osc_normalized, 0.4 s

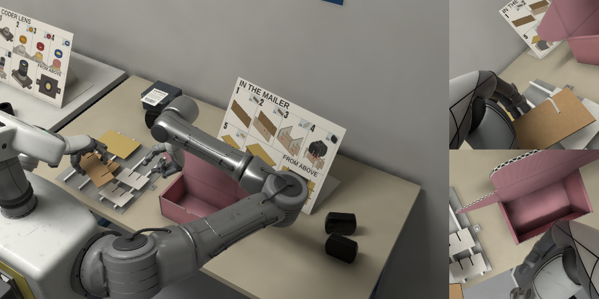R 482 61 230, -41 70 -59, 29 -51 -81, 10, tips 15 31 134, 17 69 135, 7 47 81, -11 43 72. L 473 305 113, 16 -8 -98, -93 33 -18, 56, tips 12 -13 134, 26 -86 136, 6 -86 135, -11 -45 63. Base. Camera -267 -675 1257, 61 40 -68, 53 -85 -1

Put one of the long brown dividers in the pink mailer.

[0.000, 0.000, 0.000, 0.000, 0.000, 0.000, 0.79, 0.000, 0.000, 0.000, 0.000, 0.000, 0.000, 0.000, 0.000, 0.000, 0.000, 0.000, 0.000, 0.038, -0.544, 0.282, -0.160, -0.235, -0.559, 0.20, 0.000, 0.000, 0.000, 0.000, 0.000, 0.000, 0.000, 0.000, 0.000, 0.000, 0.000, 0.000, 0.000, 0.000, 0.000]
